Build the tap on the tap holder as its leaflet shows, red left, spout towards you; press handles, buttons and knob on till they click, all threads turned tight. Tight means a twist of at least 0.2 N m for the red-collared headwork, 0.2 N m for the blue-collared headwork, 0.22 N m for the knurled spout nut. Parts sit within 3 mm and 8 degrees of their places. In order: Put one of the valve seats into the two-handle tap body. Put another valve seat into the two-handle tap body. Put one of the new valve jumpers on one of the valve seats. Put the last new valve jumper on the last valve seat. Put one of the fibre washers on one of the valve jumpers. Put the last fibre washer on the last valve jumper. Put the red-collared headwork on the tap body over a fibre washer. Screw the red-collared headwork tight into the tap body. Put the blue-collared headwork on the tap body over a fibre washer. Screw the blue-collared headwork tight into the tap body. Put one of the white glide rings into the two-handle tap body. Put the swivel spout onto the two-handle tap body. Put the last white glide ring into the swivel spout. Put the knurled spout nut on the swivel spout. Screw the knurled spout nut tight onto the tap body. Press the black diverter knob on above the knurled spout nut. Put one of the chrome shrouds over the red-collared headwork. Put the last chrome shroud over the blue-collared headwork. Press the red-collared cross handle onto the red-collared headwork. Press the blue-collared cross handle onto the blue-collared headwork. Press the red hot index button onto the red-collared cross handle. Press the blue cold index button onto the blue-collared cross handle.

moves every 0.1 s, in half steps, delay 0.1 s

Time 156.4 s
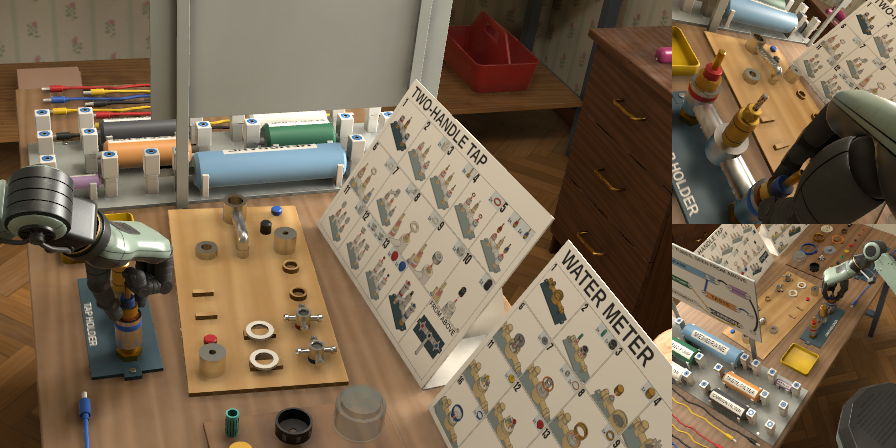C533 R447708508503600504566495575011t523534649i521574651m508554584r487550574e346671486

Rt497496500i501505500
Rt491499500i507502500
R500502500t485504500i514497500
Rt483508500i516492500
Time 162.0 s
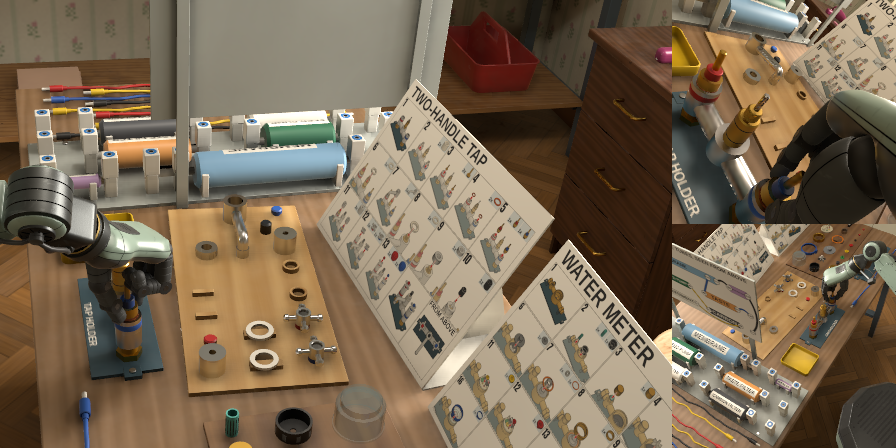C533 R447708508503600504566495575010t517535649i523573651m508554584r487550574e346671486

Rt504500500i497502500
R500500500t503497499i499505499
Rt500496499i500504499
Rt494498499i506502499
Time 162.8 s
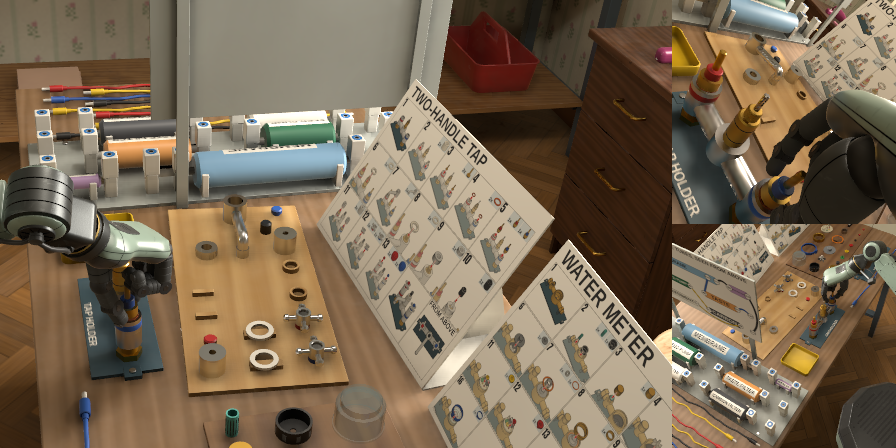C533 R447708508503600504566495575010t506535649i535574650m508554584r487550574e346671486

Rt507513499i496487497
Rt512515498i491485495
Rt515510499i493488496
Ri493489496
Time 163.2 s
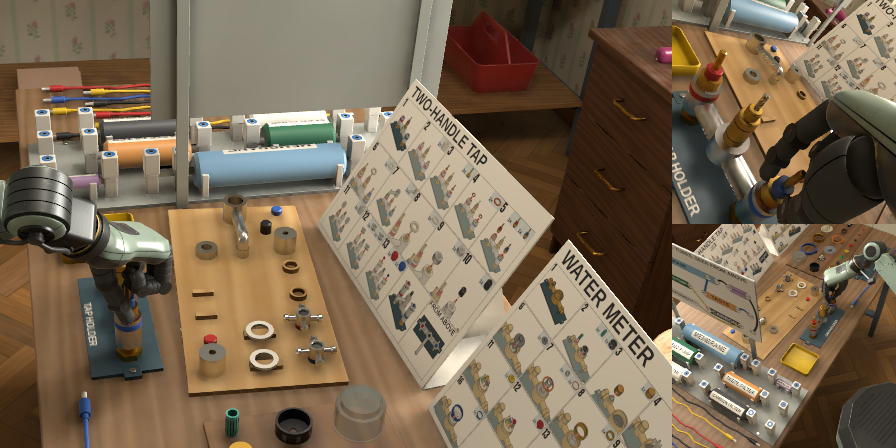C533 R447708508503600504566495575000t505542649i536567650m508554584r487550574e346671487

Rt514510498i493489495
Rt515511497i493489494
Rt516512496i493488494
Rt516513496i493487495
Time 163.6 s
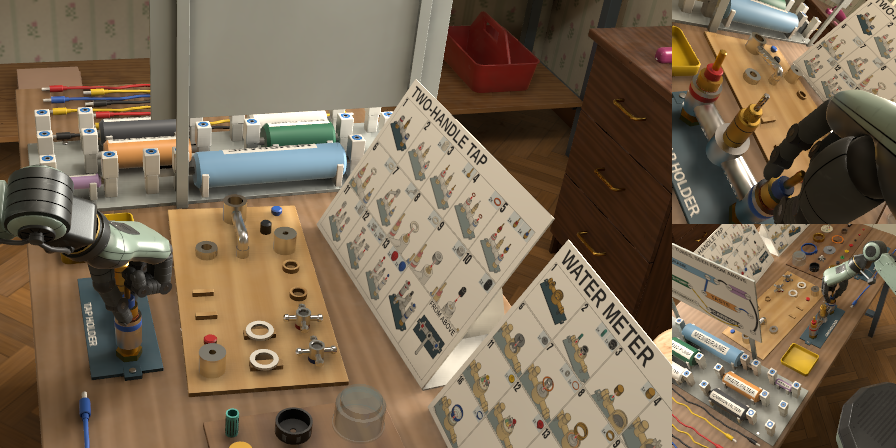C533 R447708508503600504566495575005t509538649i532570650m508554584r487550574e346671486

Rt516514495i493486494
Ri494485495
R500500500t513518495
Rt505501500i497501500
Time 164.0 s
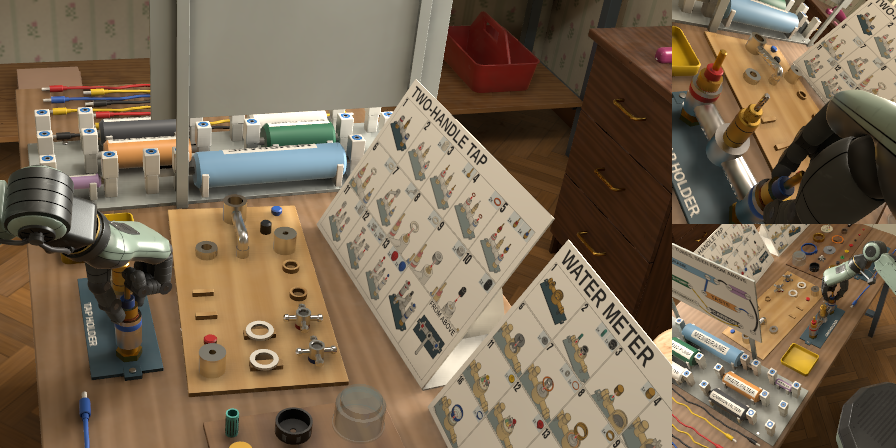C533 R447708508503600504566495575010t518534649i523573651m508554584r487550574e346671486

Rt503498500i499504500
Rt501496499i499505499
Rt496498499i503503499
Rt489501500i510500500
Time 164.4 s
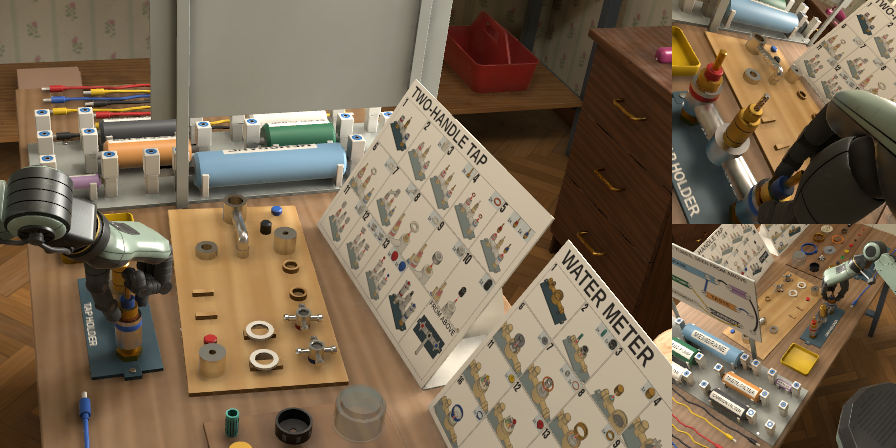C533 R447708508503600504566495575016t521531648i521578650m508554584r487550574e346671486

Rt483506500i515495500
Rt484509500i515491500
Rt492510500i508491500
Rt503512499i499488498
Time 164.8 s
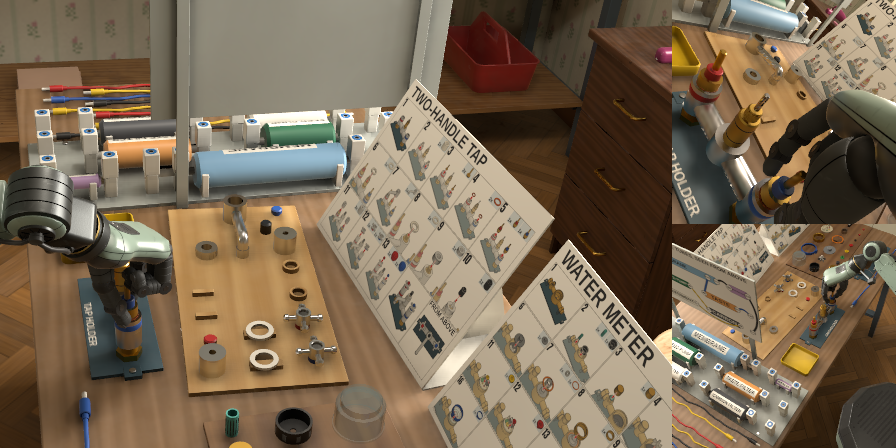C533 R447708508503600504566495575007t503537649i538572650m508554584r487550574e346671486

Rt511515499i492485496
Rt513515498i491485495
Rt515510499i493489496
hold
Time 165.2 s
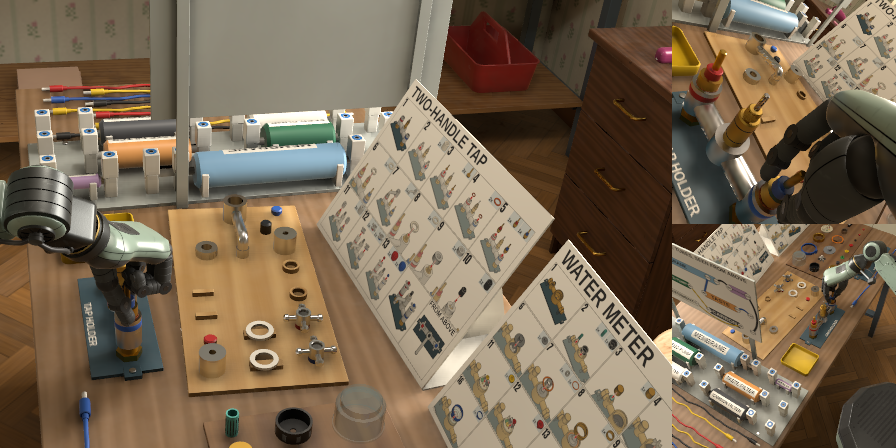C533 R447708508503600504566495575000t505542649i535567651m508554584r487550574e346671487

Rt516510498i494489495
Rt516511496i493489494
Rt517512496i492488494
Rt516514495i492487494
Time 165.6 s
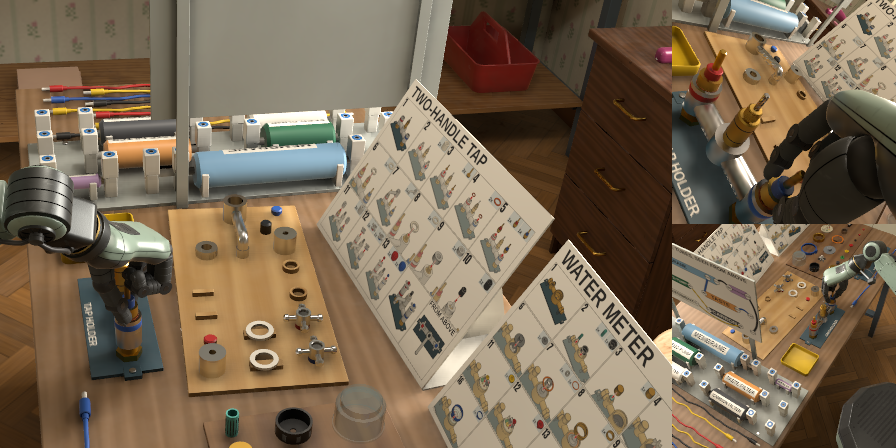C533 R447708508503600504566495575006t510537649i531571650m508554584r487550574e346671486

Rt515516495i494486494
Rt513518495i496485495
hold
Rt504499499i497502500
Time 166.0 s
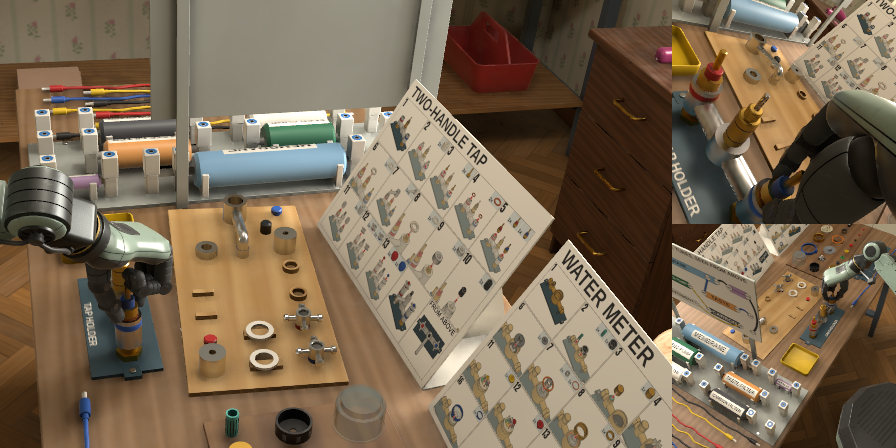C533 R447708508503600504566495575010t519535649i522574651m508554584r487550574e346671486

Rt502496499i498505499
Rt499496499i501504499
R500500500t492499500i507502500
Rt485504500i514497500
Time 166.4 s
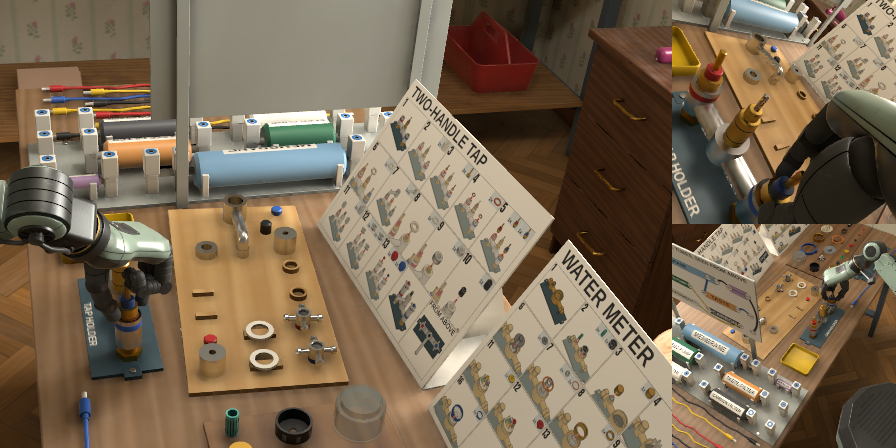C533 R447708508503600504566495575016t521531648i521578650m508554584r487550574e346671486

Rt483508500i516492500
Rt488510500i511491500
Rt499511500i502490499
Rt508514499i494487497
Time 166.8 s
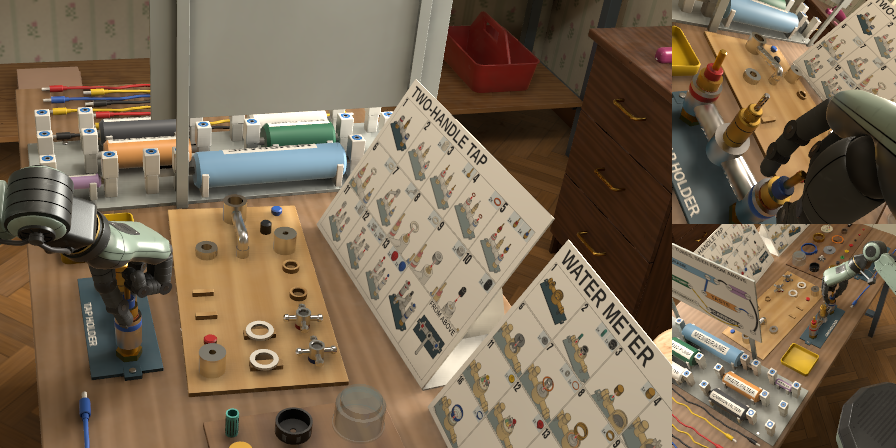C533 R447708508503600504566495575004t502539649i539570650m508554584r487550574e346671486

Rt513515498i491484495
Rt515510499i493488496
Ri494489496
Rt515510498i494489495
